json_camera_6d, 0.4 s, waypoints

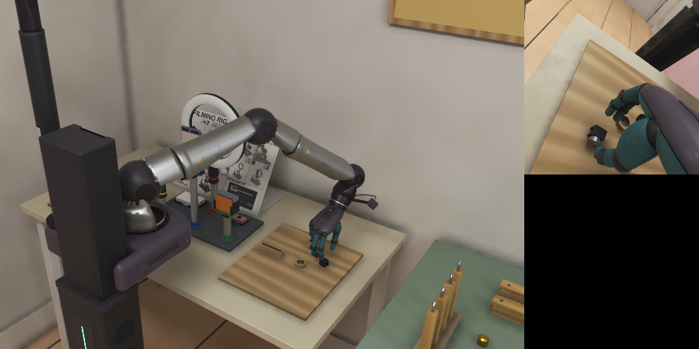R 192 229 1644, -2 88 47, -72 32 -62, 45, tips 15 17 124, 23 77 125, 6 77 125, -10 40 66, -21 39 60. Base. Camera 1781, 2 -88 -47
{"arm": {"position": [0.192, 0.229, 1.644], "rotation": [0.698, 0.353, -0.623, -0.715, 0.317, -0.623], "gripper": 0.045, "thumb": [0.015, 0.017, 0.124], "index": [0.023, 0.077, 0.125], "middle": [0.006, 0.077, 0.125], "ring": [-0.010, 0.040, 0.066], "little": [-0.021, 0.039, 0.060]}, "base": [0.000, 0.000, 0.000]}

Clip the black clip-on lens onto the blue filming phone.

{"arm": {"position": [0.191, 0.260, 1.661], "rotation": [0.698, 0.353, -0.622, -0.715, 0.317, -0.623], "gripper": 0.045, "thumb": [0.015, 0.017, 0.124], "index": [0.023, 0.077, 0.125], "middle": [0.006, 0.077, 0.125], "ring": [-0.010, 0.040, 0.066], "little": [-0.021, 0.039, 0.059]}, "base": [0.000, 0.000, 0.000]}
